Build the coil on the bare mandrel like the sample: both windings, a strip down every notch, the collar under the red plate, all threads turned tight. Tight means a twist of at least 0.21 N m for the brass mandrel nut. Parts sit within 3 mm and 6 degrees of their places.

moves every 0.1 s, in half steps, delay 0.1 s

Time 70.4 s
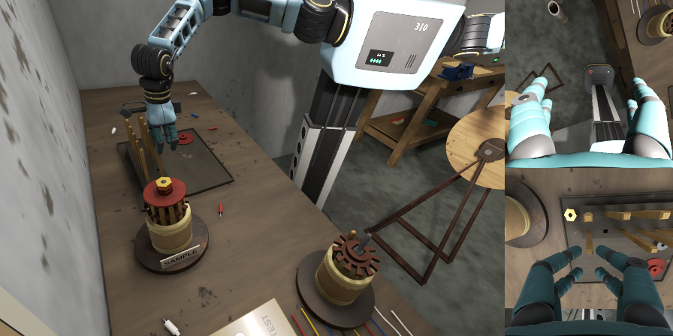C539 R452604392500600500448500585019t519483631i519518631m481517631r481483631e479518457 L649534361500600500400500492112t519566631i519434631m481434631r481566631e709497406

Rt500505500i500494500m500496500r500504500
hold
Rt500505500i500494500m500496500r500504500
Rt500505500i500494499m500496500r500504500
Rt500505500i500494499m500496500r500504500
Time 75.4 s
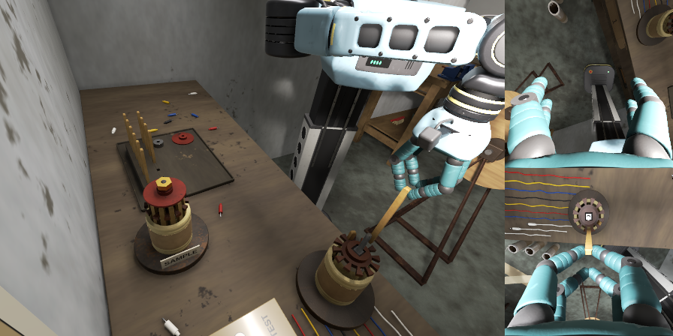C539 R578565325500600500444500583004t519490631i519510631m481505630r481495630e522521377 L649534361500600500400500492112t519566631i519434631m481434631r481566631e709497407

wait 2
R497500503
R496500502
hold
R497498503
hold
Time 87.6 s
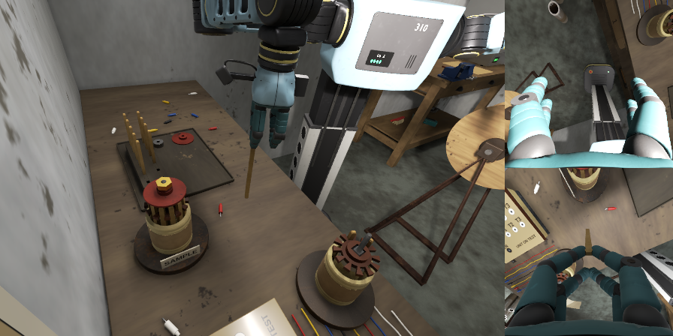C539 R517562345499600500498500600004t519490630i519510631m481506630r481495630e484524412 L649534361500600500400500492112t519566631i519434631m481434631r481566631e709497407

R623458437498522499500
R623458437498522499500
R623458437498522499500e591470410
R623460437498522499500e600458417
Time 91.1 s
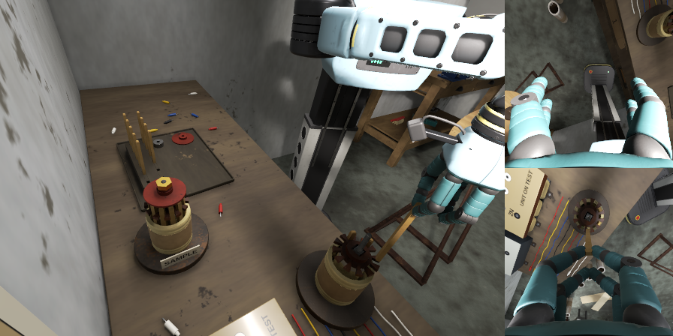C539 R578565312500600500543500590004t519490630i519510631m481506630r481495630e533519374 L649534361500600500400500492112t519566631i519434631m481434631r481566631e709497407

R496528505
R497536503
R497548503
R497556503
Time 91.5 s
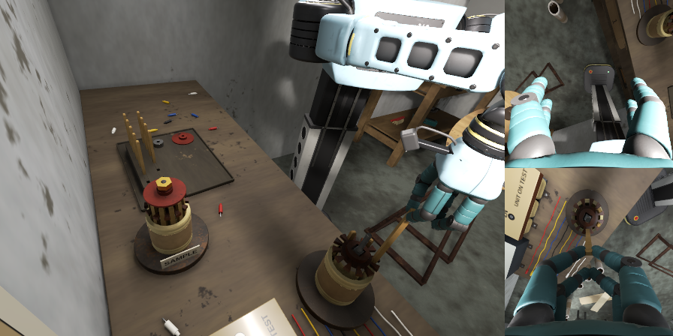C539 R578570312500600502543498590004t519490630i519510631m481506630r481495630e533521374 L649534361500600500400500492112t519566631i519434631m481434631r481566631e709497407

R499566504
R500574503
R500588503
R499598502
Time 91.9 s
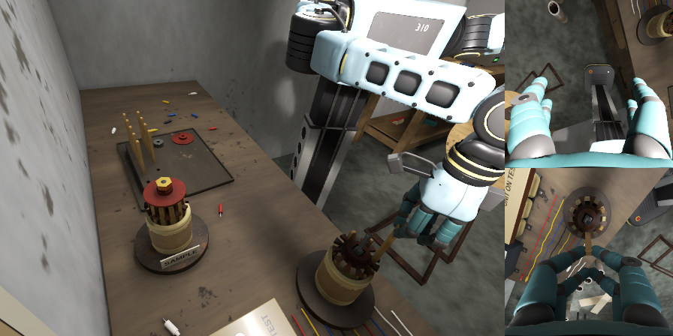C539 R578581312501600502543498590004t519490630i519510631m481506630r481495630e532526374 L649534361500600500400500492112t519566631i519434631m481434631r481566631e709497407

R497594503
R499580504
R499562504
R499546504
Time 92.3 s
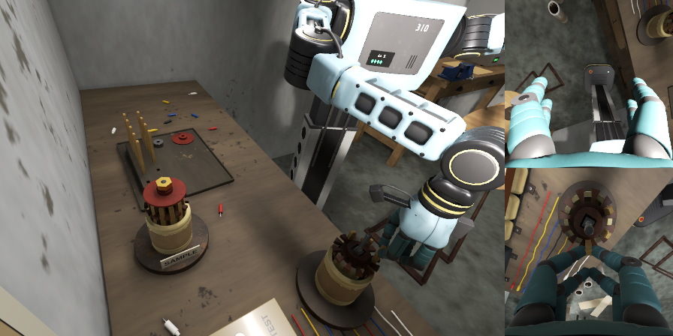C539 R578596312500600502543498590004t519490630i519510631m481506630r481495630e533532374 L649534361500600500400500492112t519566631i519434631m481434631r481566631e709497407

R499528504
Rt500513495i500476487
R500504503
hold
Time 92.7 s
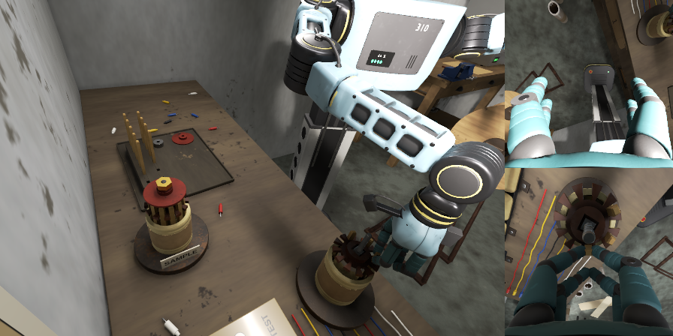C539 R578601312501600502543498590004t519489631i519510631m481506630r481495630e534535374 L649534361500600500400500492112t519566631i519434631m481434631r481566631e709497407

hold
Rt500510496i500482491m500486493r500515492
Rt500504499i500494498m500495498r500505498
Rt500499500i500501500m500501500r500499500
R499496502t500497500i500503500m500503500r500497500
R499478502500498500500t500495500i500504500m500505500r500495500
R497456503t500493500i500506499m500508500r500491500
R491426508499490502500t500496500i500504500
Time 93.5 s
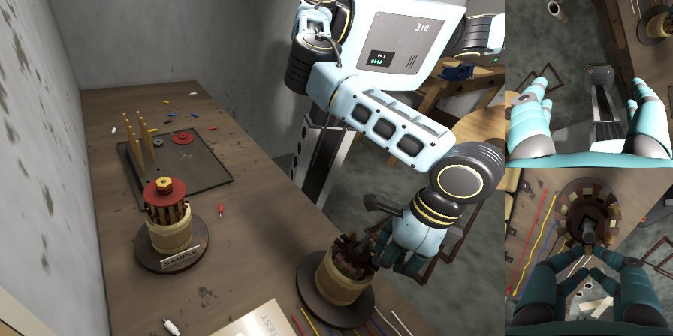C539 R578600312500600502543498590011t519486631i519513631m481509630r481492630e534535374 L649535361500600500400500492112t519566631i519434631m481434631r481566631e709497407

R476408516496484502500t500499500m500506501
R444416534496480502500r500497501
R412438550497480500500
R388462562500478500500r500499500
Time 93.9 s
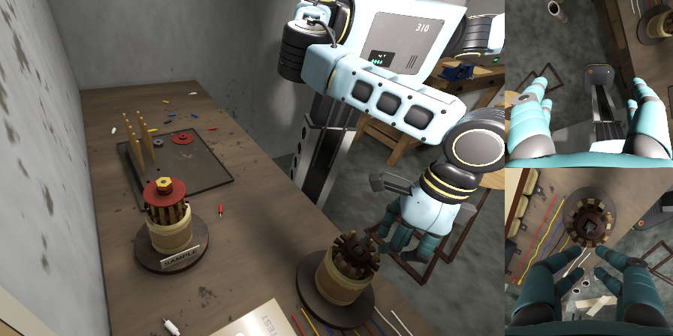C539 R575588314500600500536500593018t519482631i519517631m481516631r481484631e527529375 L650535361500600500400500492112t519566631i519434631m481434631r481566631e709497407

R376480567502474501500
R372488569502474501500
R372494572502474501500
R373498570503476500500
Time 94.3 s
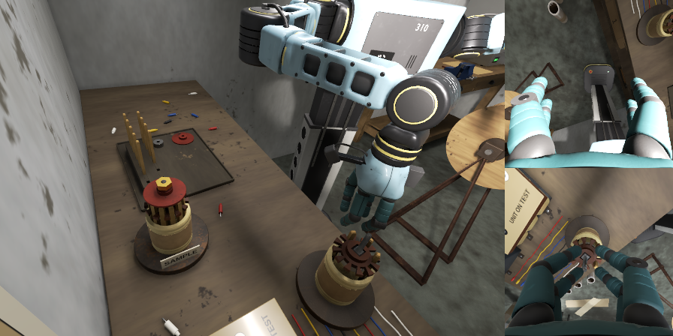C539 R556583324499600499523501597018t519483631i519517631m481517631r481484631e508527384 L649534361500600500400500492112t519566631i519434631m481434631r481566631e709497407

R373500570503478500500
R373502570503480500500
R372502572502480501500
R372502572502480501500
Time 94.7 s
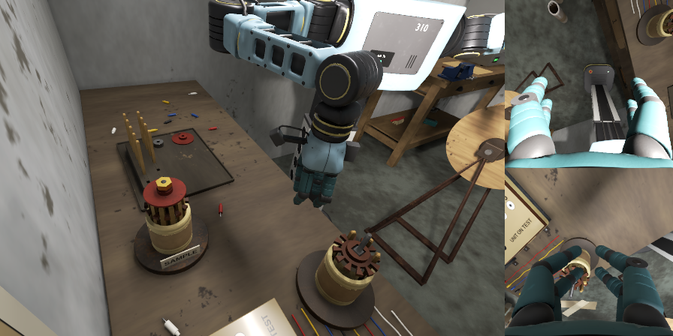C539 R535583334500600499511501599018t519483631i519517631m481517631r481483631e492527398 L649534361500600500400500492112t519566631i519434631m481434631r481566631e709497407

R372502572502480501500
R373502570502480501500
R376502570502480501500
R376502570502480501500
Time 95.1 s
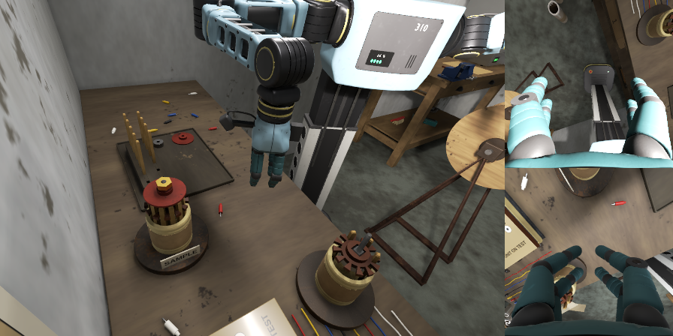C539 R514583346500600499500501600018t519483631i519517631m481517631r481483631e482526416 L649534361500600500400500492112t519566631i519434631m481434631r481566631e709497407

R376500570502480501500
R376500570502480501500
R376500570502480501500
R376500570500480500500e494496577
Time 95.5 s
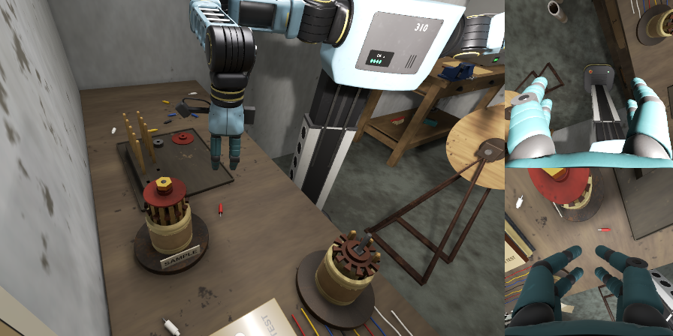C539 R494584356500600500488500599018t519483631i519517631m481517631r481483631e478525432 L649534361500600500400500492112t519566631i519434631m481434631r481566631e709497407

R376500570500478500500e498500570
R376502570499478502500e499502562
R376502570500478503500e502500549
R376502570500478503500e503500542
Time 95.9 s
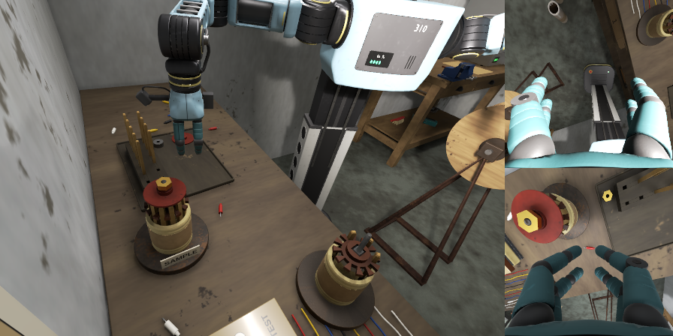C539 R473584367501600500476501597018t519483631i519517631m481517631r481483631e477524444 L649534361500600500400500492112t519566631i519434631m481434631r481566631e709497407

R376504570502476501500
R377506569502474501500
R377508569502472501500
R377514569500474503500
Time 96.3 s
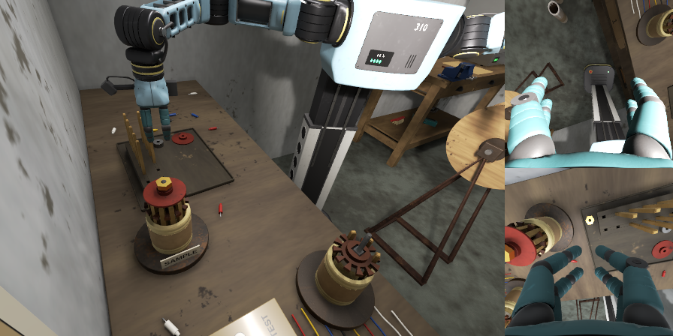C539 R452585378501600500464500593018t519483631i519517631m481517631r481483631e478524450 L649534361500600500400500492112t519566631i519434631m481434631r481566631e709497407

R383522565499478502500
R409542554499480502500
R440560536500482503500
R470562519500486503500
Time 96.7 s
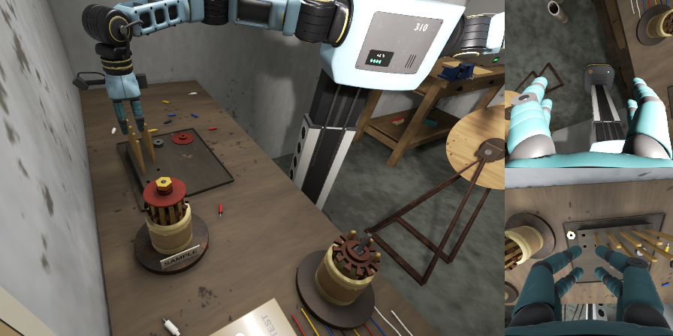C539 R433589388501600500452501588018t519483631i519517631m481517631r481483631e478524450 L649534361500600500400500492112t519566631i519434631m481434631r481566631e709497407

R488552508500490503500
R497532503
hold
hold
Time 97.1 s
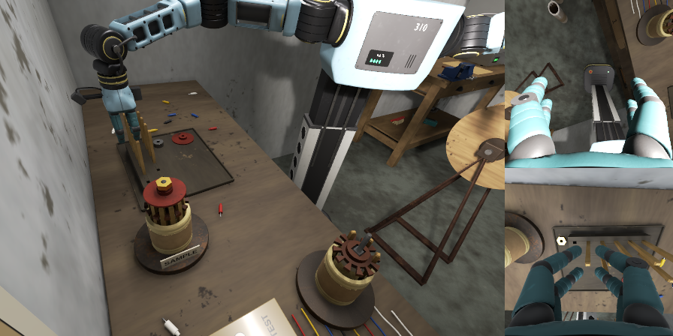C539 R429598391501600500446500584018t519483631i519517631m481517631r481483631e477525447 L649534361500600500400500492112t519566631i519434631m481434631r481566631e709497407

hold
hold
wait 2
R506498500
hold
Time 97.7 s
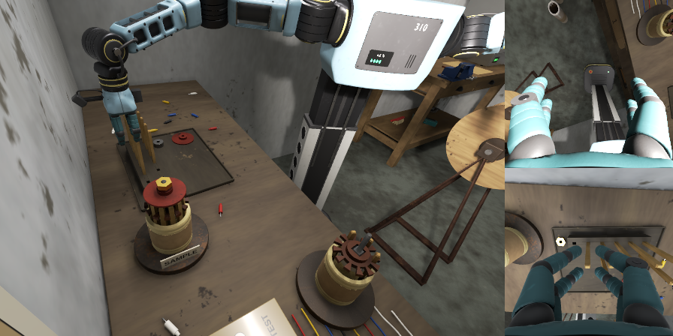C539 R429599391500600500446500584018t519483631i519517631m481517631r481483631e477525447 L649534361500600500400500492112t519566631i519434631m481434631r481566631e709497407

hold
hold
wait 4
R503508503
R502520501499502502500e498508493
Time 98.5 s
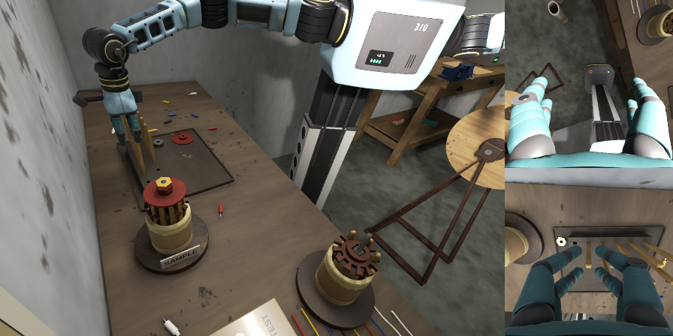C539 R429599390500600500446500584018t519483631i519517631m481517631r481483631e477525447 L649534361500600500400500492112t519566631i519434631m481434631r481566631e709497407

R502528501e499510492
R502528501
R503518503
hold
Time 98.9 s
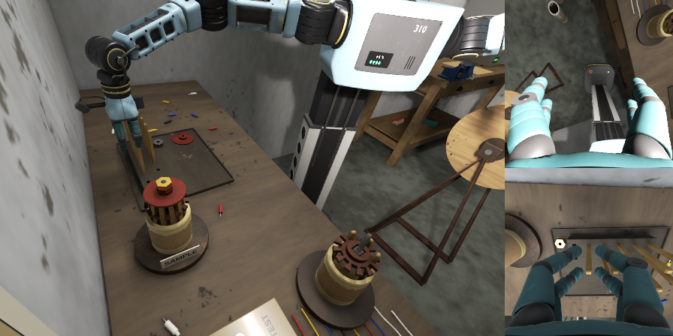C539 R429603390500600500446500584018t519483631i519517631m481517631r481483631e477526446 L649534361500600500400500492112t519566631i519434631m481434631r481566631e709497407

R503502503
hold
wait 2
Rt500505500i500495500m500495500r500504500
hold
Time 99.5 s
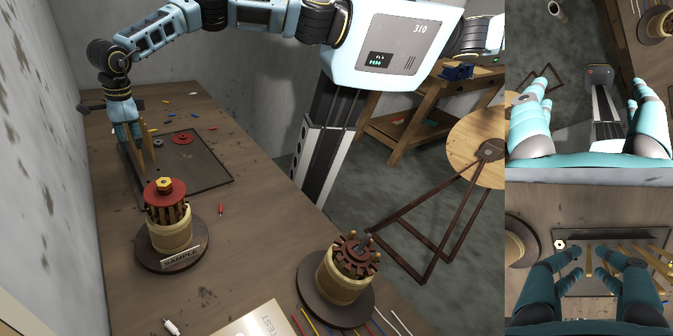C539 R429604390500600500446500584018t519483631i519517631m481517631r481484631e477526446 L649534361500600500400500492112t519566631i519434631m481434631r481566631e708497407

Rt500505500i500495500m500495500r500504500
Rt500505500i500495500m500495500r500504500
Rt500505500i500495500m500495500r500504500
Rt500505500i500495500m500499500r500499500
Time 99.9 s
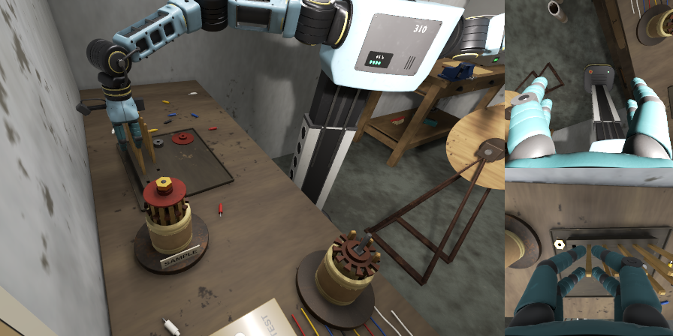C539 R429604390500600500446500584005t519490631i519510631m481511632r481488631e477526446 L649534361500600500400500492112t519566631i519434631m481434631r481566631e708497407

Rt500505500i500495500r500499500
Rt500503499i500495498m500493497r500507498
R502486501t500506496i500488494m500485493r500515494
R502464501t500507496i500488493m500485493r500515494
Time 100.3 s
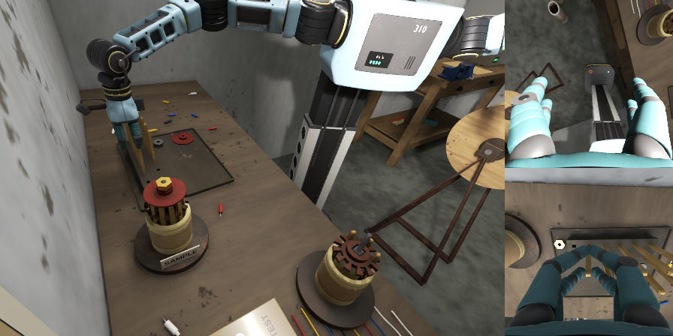C539 R429604390500600500446500584000t519494631i519507631m481510631r481488631e477526446 L649534361500600500400500492112t519566631i519434631m481434631r481566631e708497407

R503440503t500501499i500498498m500494498r500505498
R503420503
R521418491t500500499
R555426470i500498499e500496513
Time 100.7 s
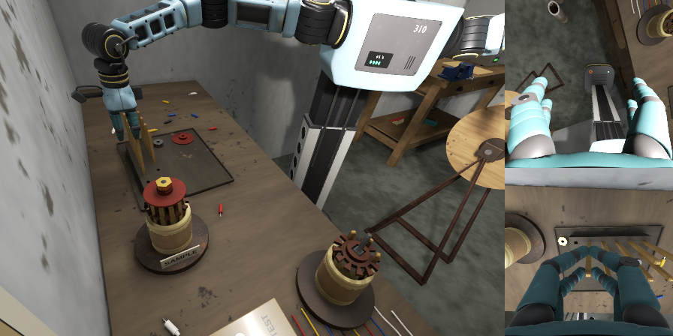C539 R429595390500600499446500584000t519493630i519507630m481510631r481488631e478525448 L649534361500600500400500492112t519566631i519434631m481434631r481566631e708497407

R587440448501492498500e501500508
R610452434501478498500i500497499e500502497
R621462427501468498500e499502486
R625466426500464500500
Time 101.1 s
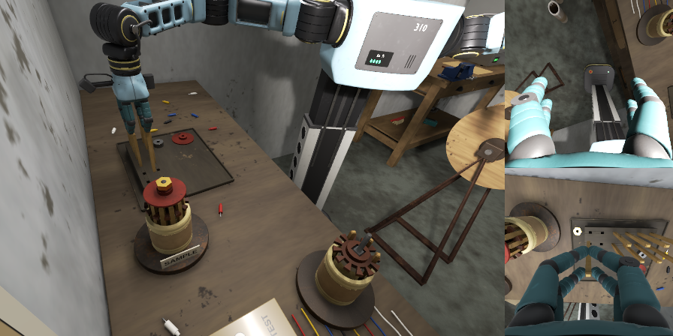C539 R443585382500600500441500581000t519493630i519506630m481510631r481488631e478524450 L649534361500600500400500492112t519566631i519434631m481434631r481566631e709497407

R628470425500464500500t500502500
R626470424500468500500
R628472425500470497500
R626472424500470497500
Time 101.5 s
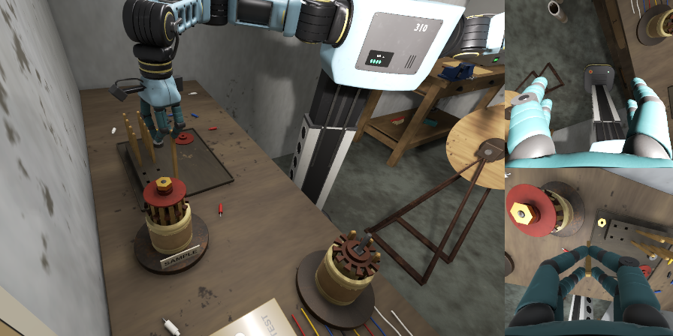C539 R463580369499600500427499568000t519493630i519506630m481510631r481488631e477524446 L649534361500600500400500492112t519566631i519434631m481434631r481566631e709497407

R628474425500470497500
R628474425501472498500
R626474427500472500500
R625472426498472499500
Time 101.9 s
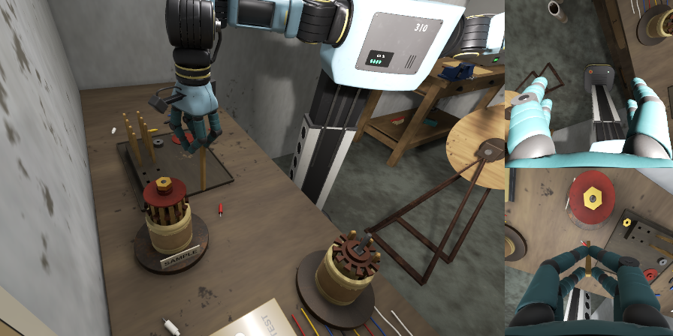C539 R483576357499600501416499555000t519493630i519506630m481510631r481488631e477524435 L649534361500600500400500492112t519566631i519434631m481434631r481566631e709497407

R625472426498472499500
R626472427498472499500e531494397 Le498498499
R626472427498472499500
R626472427498472499500
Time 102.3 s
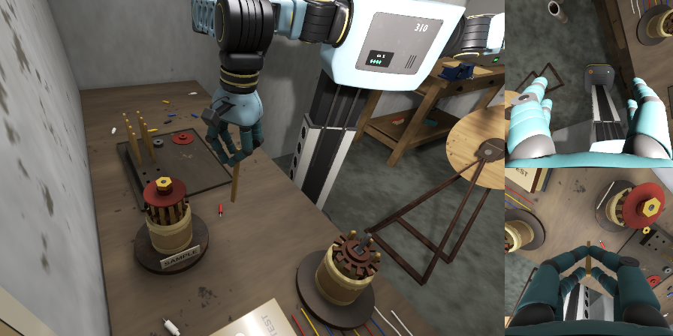C539 R503572344500600500409499541000t519493630i519506630m481510631r481488631e481525419 L649534361500600500400500492112t519566631i519434631m481434631r481566631e709497407

R625472426500472500500
R625472426500472500500
R626472424498472499500
R626472427498472499500
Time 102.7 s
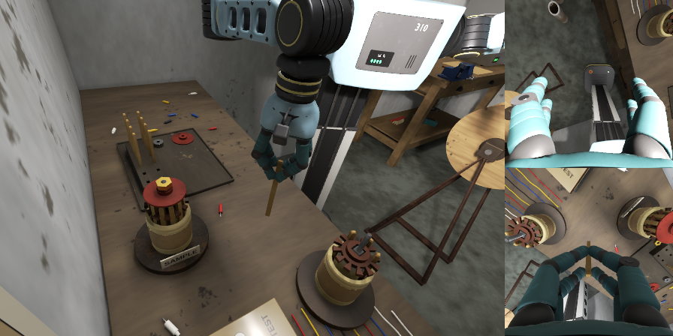C539 R524568331500600501403499526000t519493630i519506630m481510631r481488631e489523402 L649534361500600500400500492112t519566631i519434631m481434631r481566631e709496407

R626474427498470499500
R626474427498468499500
R626474427497466500500
R625476426497464500500
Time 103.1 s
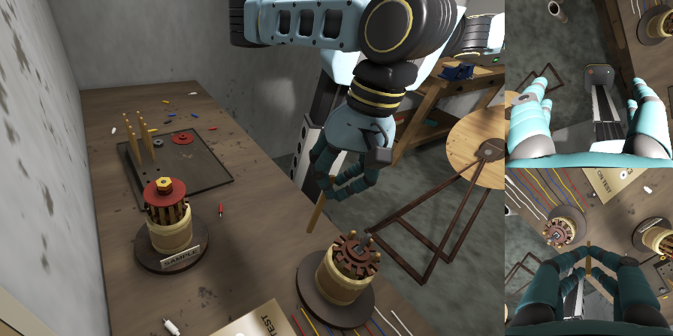C539 R544564319500600501400500509000t519493630i519506630m481510631r481488631e505521386 L649534361500600500400500492112t519566631i519434631m481434631r481566631e709496407

R618482430497468500500
R607492437
R583506453
R549522474
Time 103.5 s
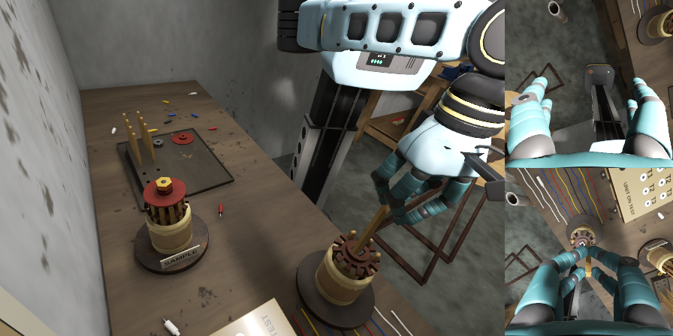C539 R563561307500600501400500493000t519493630i519506630m481510631r481488631e526519375 L650535361500600500400500492112t519566631i519434631m481434631r481566631e709496407

R519528490
hold
hold
R497502503
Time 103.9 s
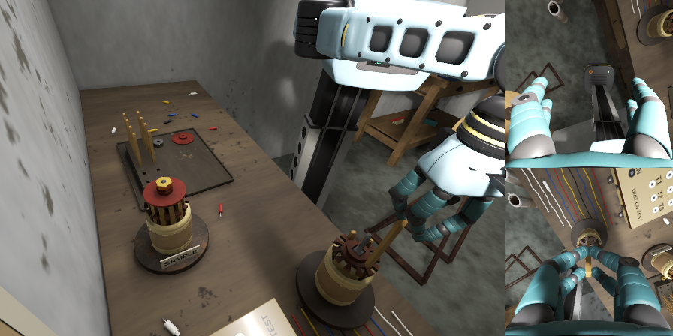C539 R568565305500600500400500493000t519493630i519506630m481510631r481488631e535519373 L650534361500600500400500492112t519566631i519434631m481434631r481566631e709496407

R500500503
hold
hold
hold
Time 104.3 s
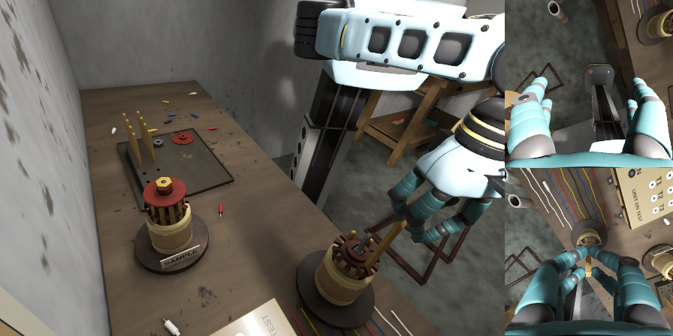C539 R568565304500600500400500493000t519493630i519506630m481510631r481488631e535520373 L650534361500600500400500492112t519566631i519434631m481434631r481566631e709496407

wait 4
R499500504
R498500506
hold
hold
hold
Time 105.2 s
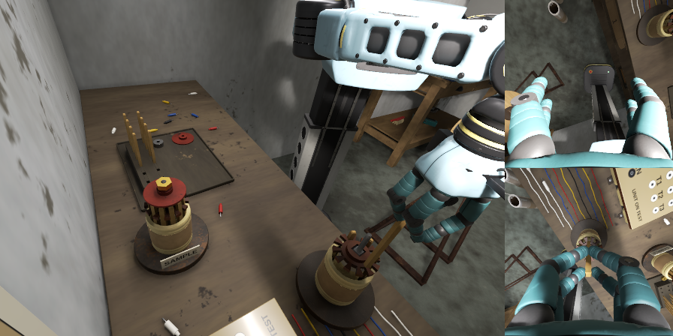C539 R568565305500600500400500493000t519493630i519506630m481510631r481488631e534520373 L649534361500600500400500492112t519566631i519434631m481434631r481566631e709496407

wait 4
R496508505500498500500
R496518505
R496530502
R497538503500498500500
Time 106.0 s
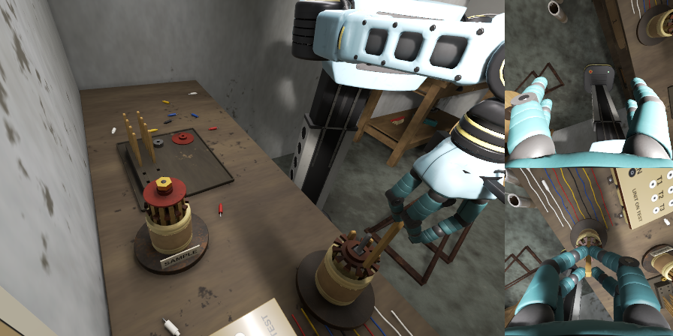C539 R567566305500600500400500492000t519493630i519506630m481510631r481488631e534520374 L649534361500600500400500492112t519566631i519434631m481434631r481566631e709496407

R497546503
R499556504
R499566504
R500574503
